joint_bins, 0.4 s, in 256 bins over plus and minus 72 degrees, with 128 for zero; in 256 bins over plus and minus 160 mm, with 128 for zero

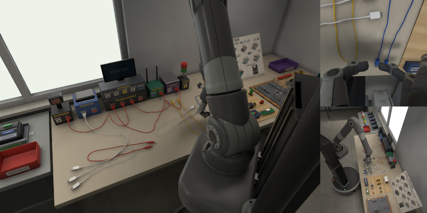R joints 44 34 -25 125 3 29 45, 188 -412 80, -15 -6 -99, -60 -79 14, 23, tips 0 -25 158, 30 125 157, 0 22 160, -30 125 157. Torso joints 797. Base. Camera 54 460 816, 35 -69 -63, -90 -44 -2

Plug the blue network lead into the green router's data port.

133 135 126 125 137 129 137 39 128 128 128 128 128 128 128 128 128 128 128 128 128 128 128 128
